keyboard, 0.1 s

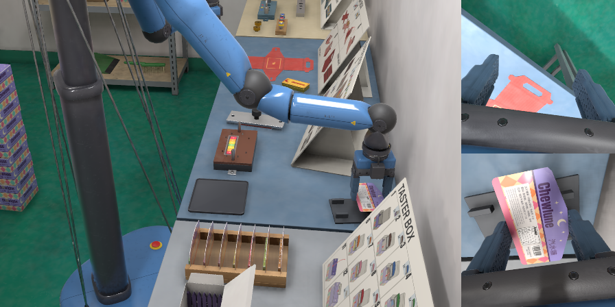R 352 913 1231, 0 100 0, 100 0 2, 72. L -85 830 2143, 0 100 0, -38 0 93, 94. Base. Camera 965, -1 54 84, 100 1 0

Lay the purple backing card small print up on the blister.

R> a20 r4 w8 e1 x1
